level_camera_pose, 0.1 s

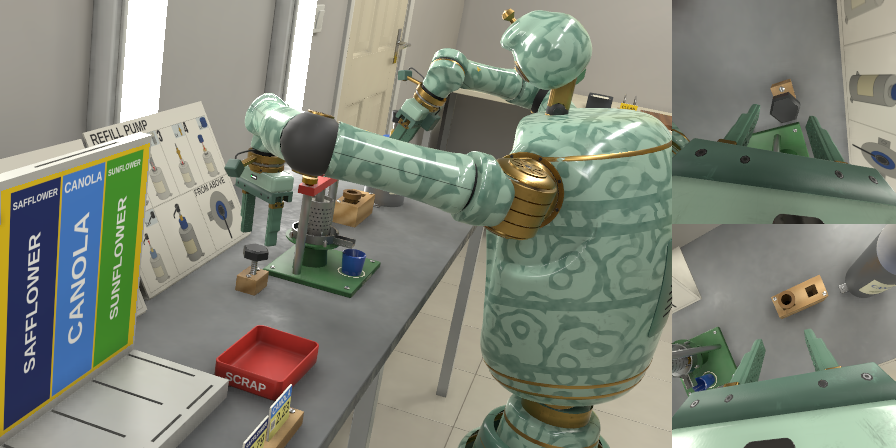R 202 425 1875, -36 91 22, 51 0 86, 56. L -61 527 1459, 2 100 0, -64 1 76, 65. Base. Camera 639, 5 32 95, 99 -15 0
R550606719464591522551500586056 L485632615502600500436501576065 B500500500

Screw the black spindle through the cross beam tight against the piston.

L485632615502600499435501576065
